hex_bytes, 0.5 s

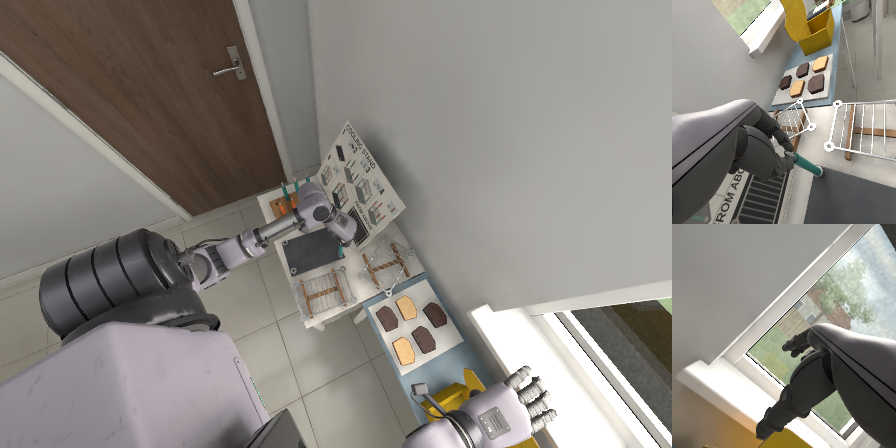R 339 593 -84, 65 74 16, 66 -65 37, 96, tips 15 -12 123, 26 105 124, 5 106 125, -16 106 122, -40 102 103. L 20 790 307, 0 100 0, -90 0 43, 0, tips 12 -36 124, 21 -56 125, 5 -45 64, -12 -42 58, -28 -39 52. Base. Head 55 65. Camera 1722, 0 90 43, 100 0 0

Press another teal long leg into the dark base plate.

800800800800800800000800800800800800800800800800800800800800800800640A765AC8048076DEEBA81C8428018027AE80280080E87780181D85280181984D800800800800800
